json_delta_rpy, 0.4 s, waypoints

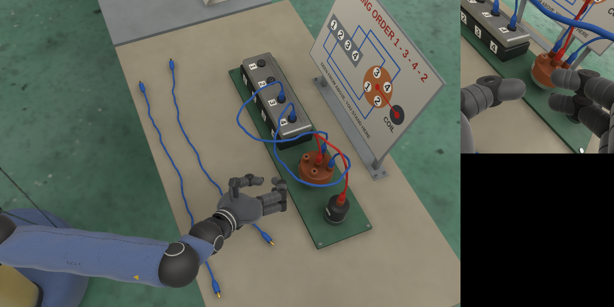R -12 -992 178, 74 -55 -39, -45 -83 32, 25, tips 0 -24 159, 15 23 160, -15 24 160. Base. Camera -581 -921 1251, 52 2 -85, 3 -100 -1

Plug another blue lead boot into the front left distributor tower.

{"arm": {"position": {"x": -41.4, "y": 24.6, "z": -0.2}, "rotation": {"roll": 4.9, "pitch": 20.1, "yaw": 16.5}, "grip": 0.17, "index": {"index_x": 0.0, "index_y": -0.1, "index_z": 0.1}, "middle": {"middle_x": 0.0, "middle_y": -0.2, "middle_z": -0.1}}, "base": {"forward": -0.1, "left": 0.0, "turn_left": 0.0}}
